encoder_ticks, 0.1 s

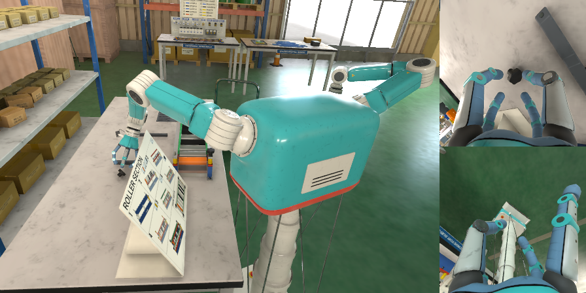R joints 53 116 -52 136 -72 75 43, 274 -422 1067, 1 1 -100, -99 12 -1, 32, tips 0 -23 123, 92 0 112, 0 23 123, -94 0 111. L joints 96 51 -140 68 -65 64 3, 487 504 906, -23 41 -89, 90 -25 -35, 46, tips 0 30 123, 30 0 124, 0 -30 123, -29 0 123. Torso joints 496. Base. Camera -580 625 1586, 76 -42 -49, -45 -89 6
2650,3373,1454,3595,1230,2902,2541,32,0,-23,123,92,0,112,0,23,123,-94,0,111,3139,2627,454,2823,1307,2779,2077,46,0,30,123,30,0,124,0,-30,123,-29,0,123,496,0,0,2048

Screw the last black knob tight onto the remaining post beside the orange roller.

2649,3373,1454,3595,1230,2902,2540,32,0,-22,123,96,0,108,0,23,123,-97,0,108,3106,2577,472,2776,1262,2851,2125,47,0,30,123,30,0,124,0,-30,123,-30,0,124,497,0,0,2048
